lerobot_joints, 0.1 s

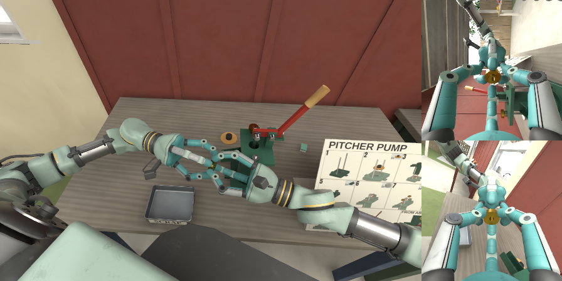R joints 58 27 -92 113 16 6 127, 365 155 248, -1 100 0, 100 1 1, 23, tips 0 -19 146, 16 10 146, -18 10 146. L joints 11 59 -27 109 -51 70 99, 364 172 250, 1 -100 0, -50 0 -86, 43, tips 0 30 147, 26 -14 147, -26 -14 146. Torso joints 460. Base. Head 26 48. Camera 96 36 674, 60 29 -75, 44 -90 0
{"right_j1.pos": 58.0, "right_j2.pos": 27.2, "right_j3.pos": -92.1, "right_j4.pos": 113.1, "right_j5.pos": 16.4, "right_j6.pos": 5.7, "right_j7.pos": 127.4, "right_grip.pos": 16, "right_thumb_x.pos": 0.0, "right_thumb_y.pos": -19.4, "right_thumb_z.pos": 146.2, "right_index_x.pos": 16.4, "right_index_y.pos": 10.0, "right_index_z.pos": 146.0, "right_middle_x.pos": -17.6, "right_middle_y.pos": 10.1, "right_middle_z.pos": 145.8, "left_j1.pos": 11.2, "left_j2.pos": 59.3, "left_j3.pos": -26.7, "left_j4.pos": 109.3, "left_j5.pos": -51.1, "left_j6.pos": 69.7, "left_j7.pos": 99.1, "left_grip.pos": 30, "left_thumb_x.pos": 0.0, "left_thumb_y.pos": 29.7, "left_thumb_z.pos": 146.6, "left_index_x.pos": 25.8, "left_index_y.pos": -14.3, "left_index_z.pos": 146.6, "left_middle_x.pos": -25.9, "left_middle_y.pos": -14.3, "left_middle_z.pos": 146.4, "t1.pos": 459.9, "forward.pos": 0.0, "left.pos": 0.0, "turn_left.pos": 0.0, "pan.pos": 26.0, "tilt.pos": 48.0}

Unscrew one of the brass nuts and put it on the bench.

{"right_j1.pos": 58.0, "right_j2.pos": 27.2, "right_j3.pos": -92.1, "right_j4.pos": 113.1, "right_j5.pos": 16.5, "right_j6.pos": 5.6, "right_j7.pos": 127.4, "right_grip.pos": 6, "right_thumb_x.pos": 0.0, "right_thumb_y.pos": -9.3, "right_thumb_z.pos": 141.7, "right_index_x.pos": 3.6, "right_index_y.pos": 1.5, "right_index_z.pos": 139.1, "right_middle_x.pos": -4.7, "right_middle_y.pos": 2.8, "right_middle_z.pos": 139.5, "left_j1.pos": 10.5, "left_j2.pos": 60.4, "left_j3.pos": -25.8, "left_j4.pos": 107.8, "left_j5.pos": -50.4, "left_j6.pos": 72.0, "left_j7.pos": 96.9, "left_grip.pos": 31, "left_thumb_x.pos": 0.0, "left_thumb_y.pos": 29.9, "left_thumb_z.pos": 146.5, "left_index_x.pos": 26.1, "left_index_y.pos": -14.6, "left_index_z.pos": 146.9, "left_middle_x.pos": -25.7, "left_middle_y.pos": -15.1, "left_middle_z.pos": 146.4, "t1.pos": 459.9, "forward.pos": 0.0, "left.pos": 0.1, "turn_left.pos": 0.0, "pan.pos": 26.0, "tilt.pos": 48.0}
